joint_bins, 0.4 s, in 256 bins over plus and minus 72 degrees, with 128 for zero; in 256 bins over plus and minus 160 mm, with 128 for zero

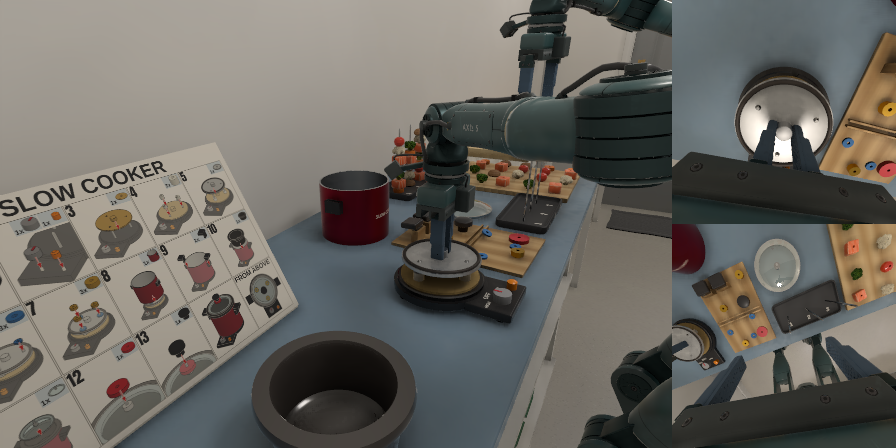R joints 111 9 -88 86 -69 97 -102, 416 27 286, 0 0 -100, 0 -100 0, 110. L joints 82 75 -91 108 86 -83 43, 409 376 78, 0 0 -100, 17 -99 0, 21. Torso joints 413. Base. Camera 73 949 399, 66 -64 -38, -71 -70 -4

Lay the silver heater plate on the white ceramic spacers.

128 128 128 128 128 128 128 255 125 127 127 127 126 131 128 0 128 128 128 128
